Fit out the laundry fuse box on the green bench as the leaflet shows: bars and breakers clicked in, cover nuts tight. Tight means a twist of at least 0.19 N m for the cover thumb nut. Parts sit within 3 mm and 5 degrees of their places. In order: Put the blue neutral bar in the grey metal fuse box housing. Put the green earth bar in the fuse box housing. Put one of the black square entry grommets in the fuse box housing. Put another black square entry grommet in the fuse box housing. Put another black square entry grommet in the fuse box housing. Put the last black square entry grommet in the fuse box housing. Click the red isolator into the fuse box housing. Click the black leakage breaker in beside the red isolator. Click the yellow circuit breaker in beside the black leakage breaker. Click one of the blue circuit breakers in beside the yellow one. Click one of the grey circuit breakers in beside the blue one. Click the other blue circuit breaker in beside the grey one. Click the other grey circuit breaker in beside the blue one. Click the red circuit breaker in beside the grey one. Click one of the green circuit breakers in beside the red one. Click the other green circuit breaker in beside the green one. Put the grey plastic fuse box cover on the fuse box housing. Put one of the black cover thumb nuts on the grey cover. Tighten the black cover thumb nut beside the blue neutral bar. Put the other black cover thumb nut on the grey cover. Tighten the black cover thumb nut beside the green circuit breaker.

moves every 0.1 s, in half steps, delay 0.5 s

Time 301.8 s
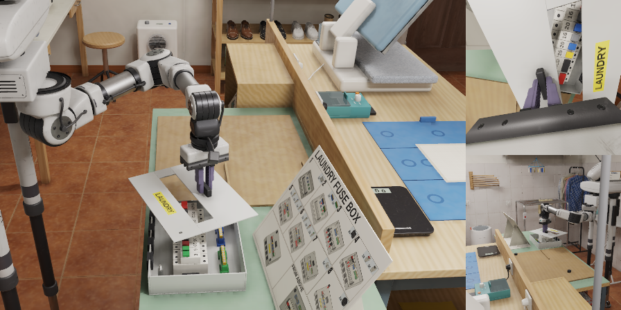C530 R489686527500600501410500456014e452636612

hold
R500502502
hold
hold
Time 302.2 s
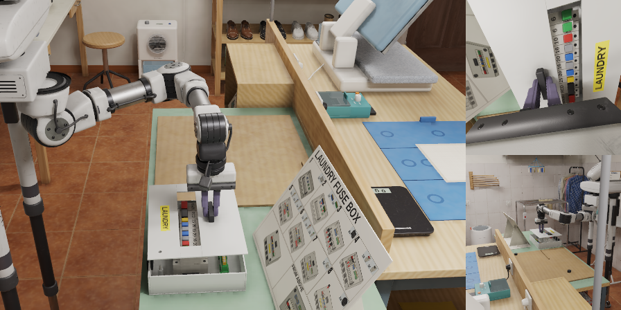C530 R493694510500600500401500490014e466641596

R500498500
hold
hold
hold
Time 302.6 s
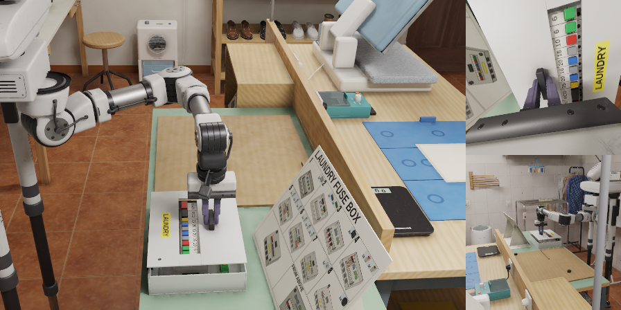C530 R493696510500600500401500490014e466642596

R500502498
R502506498498500502500
R502510498
R500510500
R500508500
R500506500
R500506500
hold
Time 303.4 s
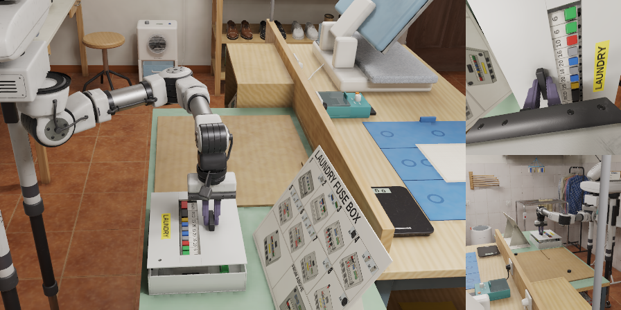C530 R493697510499600500401499490014e466643596

hold
hold
R500500500
hold
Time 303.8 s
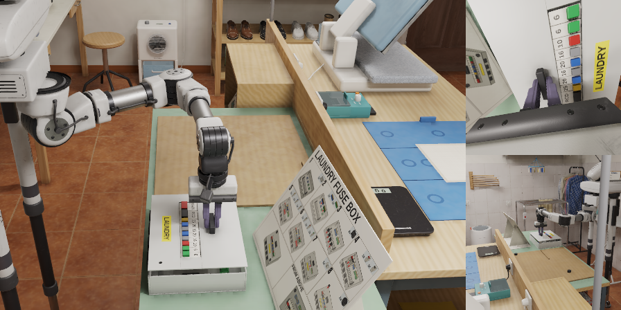C530 R494699510499600500401499490014e466644596

hold
R500500500
R500504500
R500506500
R498508500
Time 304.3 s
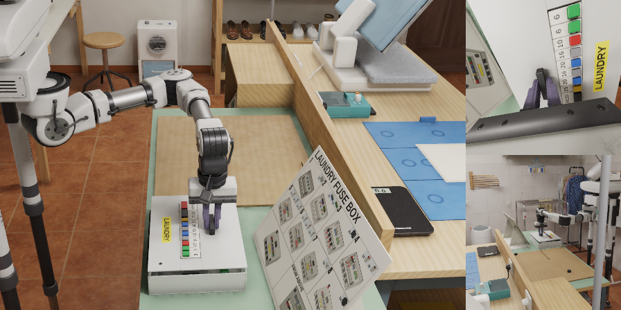C530 R494700510499600500401499490014e466644596

R498510500
R500512502
R500512502
R500508500
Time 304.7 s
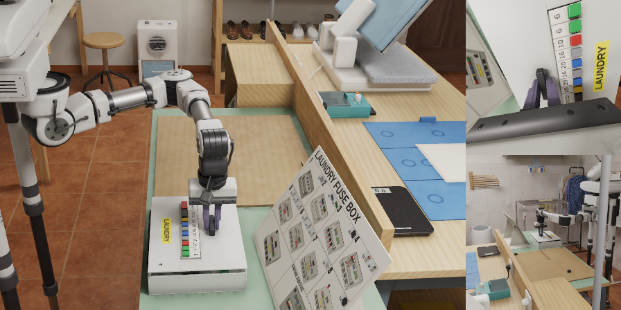C530 R494700510499600500401499490014e466644596

hold
hold
R500502498500502500513
hold
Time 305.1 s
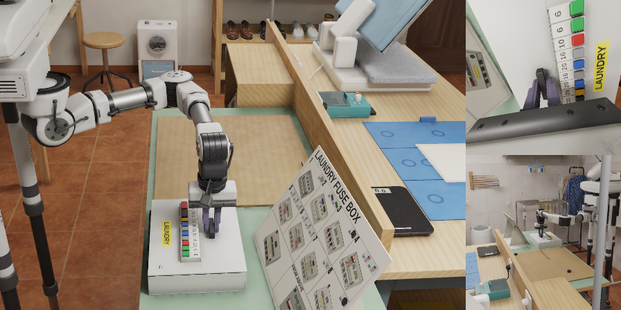C530 R493703510499600500401499490014e466645596

hold
hold
R500502500
hold
hold
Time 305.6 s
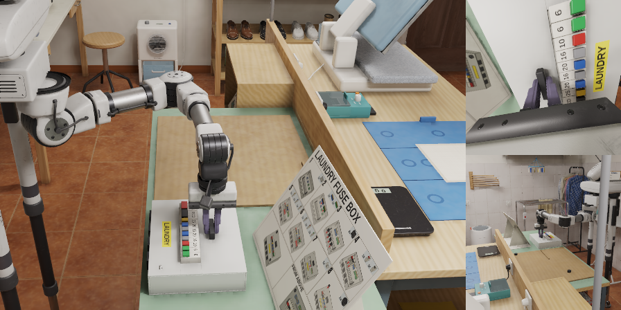C530 R493703510499600500400499490014e466645596

hold
R500484500
R500464502
R505438516500502500500
R515426535500508500512
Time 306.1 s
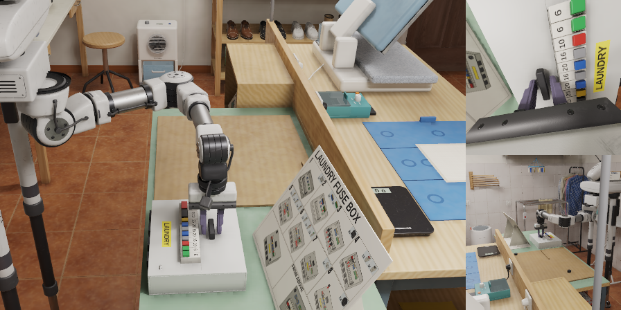C530 R493703510499600500400499490027e466646596

R534444567500520500500
R553476596502534500500
R571496614502546500500
R581500617500556500500
